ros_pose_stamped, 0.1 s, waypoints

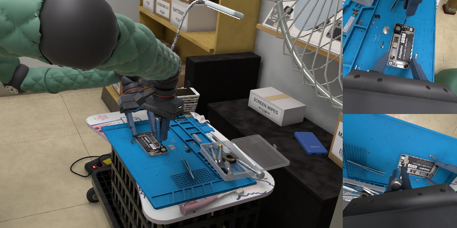R 771 -3 68, 0 0 -100, -73 69 0, 10. L 729 104 24, 22 -64 -74, -94 -33 0, 57. Base. Camera 645 -1005 618, 14 89 -43, 99 -12 6
right_pose: {position: {x: 0.7715, y: -0.0032, z: 0.0684}, orientation: {x: -0.395, y: 0.919, z: 0.000, w: 0.000}}
right_gripper: {position: 0.0095}
left_pose: {position: {x: 0.7287, y: 0.1045, z: 0.0241}, orientation: {x: 0.762, y: -0.537, z: 0.294, w: 0.210}}
left_gripper: {position: 0.0565}
base: {forward: 0.0000, left: 0.0000, turn_left: 0.000}

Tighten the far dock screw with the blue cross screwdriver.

right_pose: {position: {x: 0.7717, y: -0.0013, z: 0.0684}, orientation: {x: -0.266, y: 0.964, z: 0.000, w: 0.000}}
right_gripper: {position: 0.0003}
left_pose: {position: {x: 0.7287, y: 0.1048, z: 0.0221}, orientation: {x: 0.763, y: -0.537, z: 0.293, w: 0.209}}
left_gripper: {position: 0.0567}
base: {forward: -0.0003, left: 0.0000, turn_left: 0.000}
